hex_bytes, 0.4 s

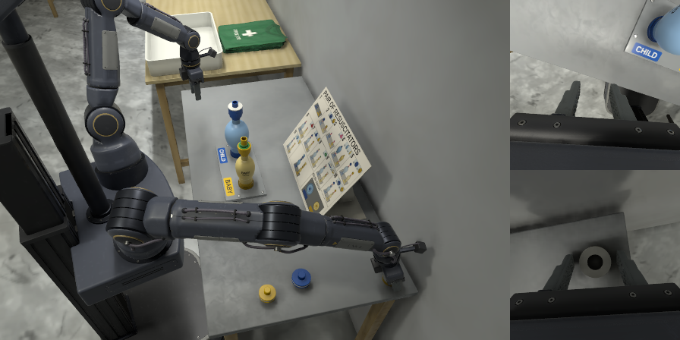R 395 1008 533, 35 94 4, 11 0 -99, 62. L -235 807 1191, 0 100 0, 44 0 -90, 42. Base. Camera 1749, -1 72 70, 100 1 0

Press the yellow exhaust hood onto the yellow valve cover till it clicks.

7F97F7813800800800B618008008008008008009EC800800800
